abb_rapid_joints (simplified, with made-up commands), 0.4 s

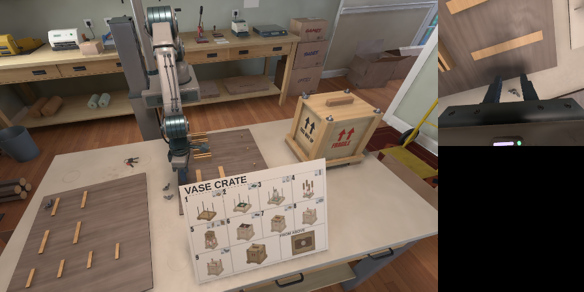R joints 94 57 1 81 -3 42 -77, 29 -600 91, -1 0 -100, -24 -97 0, 34. Torso joints 606. Base. Camera 57 -1146 687, 15 74 -66, 98 -22 -3
MoveAbsJ [93.5,57.3,1.4,80.9,-2.8,41.9,-76.6], v10, fine, tool0;
g_MoveTo 34.0;
Set_torso [606.4];
Set_base [0.0,0.0,0.0];

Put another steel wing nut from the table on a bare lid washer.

MoveAbsJ [101.4,65.0,4.4,70.3,-7.0,44.8,-92.5], v300, fine, tool0;
